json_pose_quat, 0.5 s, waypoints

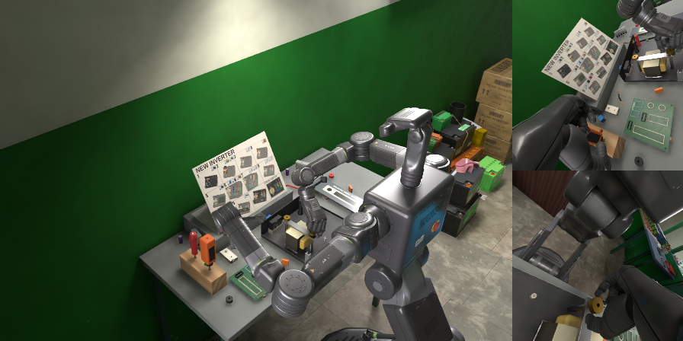R 299 69 119, 4 15 -99, -98 17 -2, 19, tips 15 23 124, 15 71 126, 7 43 72, -10 41 66, -22 40 59. L 358 430 274, 0 0 -100, -75 66 0, 20, tips 17 -22 107, 17 -72 108, 6 -43 74, -10 -40 66, -21 -39 59. Base. Camera -526 1189 1375, 58 -57 -57, -70 -71 -1
{"right": {"position": [0.299, 0.069, 0.119], "rotation": [0.064, -0.642, 0.763, 0.043], "gripper": 0.019, "thumb": [0.015, 0.023, 0.124], "index": [0.015, 0.071, 0.126], "middle": [0.007, 0.043, 0.072], "ring": [-0.010, 0.041, 0.066], "little": [-0.022, 0.040, 0.059]}, "left": {"position": [0.358, 0.430, 0.274], "rotation": [0.000, -0.413, 0.911, 0.001], "gripper": 0.020, "thumb": [0.017, -0.022, 0.107], "index": [0.017, -0.072, 0.108], "middle": [0.006, -0.043, 0.074], "ring": [-0.010, -0.040, 0.066], "little": [-0.021, -0.039, 0.059]}, "base": [0.000, 0.000, 0.000]}

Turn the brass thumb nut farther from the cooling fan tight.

{"right": {"position": [0.300, 0.070, 0.120], "rotation": [0.004, -0.640, 0.768, 0.000], "thumb": [0.014, 0.024, 0.124], "index": [0.015, 0.070, 0.125], "middle": [0.007, 0.043, 0.074]}, "left": {"gripper": 0.021, "index": [0.016, -0.072, 0.108], "middle": [0.006, -0.044, 0.074], "ring": [-0.010, -0.040, 0.065], "little": [-0.021, -0.039, 0.060]}}
